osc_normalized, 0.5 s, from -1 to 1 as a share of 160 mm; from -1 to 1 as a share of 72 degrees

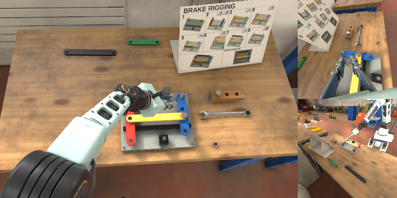R 451 -428 999, 19 -63 -75, -96 -27 -1, 22. Base. Camera 132 -231 1812, 38 -14 -91, -23 -97 5

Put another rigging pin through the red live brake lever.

[-0.026, 0.712, -0.054, -0.116, -0.019, -0.095, 1.00, 0.000, 0.000, 0.000]
